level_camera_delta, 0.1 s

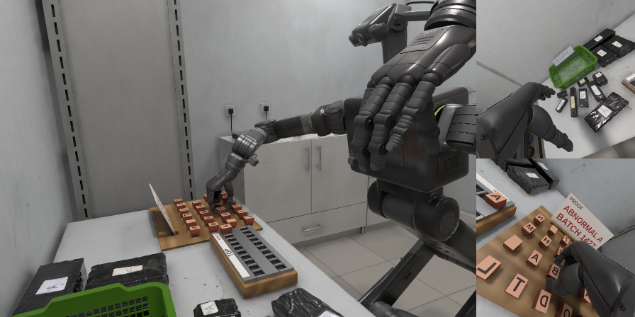R -76 383 980, 0 100 0, -92 0 -39, 15, tips 15 26 124, 15 68 126, 7 44 74, -10 40 66, -21 39 59. L 185 79 365, 0 100 0, 92 0 38, 96, tips 15 12 123, 21 -106 124, 4 -106 125, -13 -107 122, -28 -104 102. Base. Camera 415, -1 21 98, 100 5 0

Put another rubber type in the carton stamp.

R501465494500500500485t500503500i500496500m500500500r500500500l500500500 L500500500 B500500500
